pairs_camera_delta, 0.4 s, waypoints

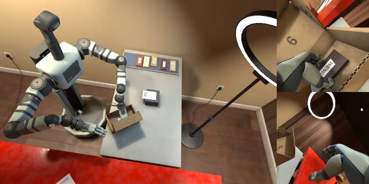R -228 240 1023, 50 56 66, 82 -8 -56, 66, tips 12 0 105, 17 79 105, 4 78 105, -10 79 102. L -126 214 1359, -7 50 86, -39 -81 44, 50, tips 13 -7 105, 17 -69 105, 4 -70 105, -10 -70 102. Base. Camera 2179, 7 -50 -86

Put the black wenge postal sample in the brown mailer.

R: position x=+0 y=+0 z=+0 rotation rx=-0.1 ry=-0.1 rz=+0.0 grip=-1 thumb thumb_x=+0 thumb_y=+0 thumb_z=+0 index index_x=+0 index_y=+0 index_z=+0 middle middle_x=+0 middle_y=+0 middle_z=+0 ring ring_x=+0 ring_y=+0 ring_z=+0 | L: position x=-1 y=+7 z=+11 rotation rx=+0.1 ry=+0.0 rz=-0.1 grip=+2 thumb thumb_x=+0 thumb_y=+1 thumb_z=+0 index index_x=+0 index_y=-1 index_z=+0 middle middle_x=+0 middle_y=-1 middle_z=+0 ring ring_x=+0 ring_y=-1 ring_z=+0 | base forward=+0 left=+0 turn_left=+0.0
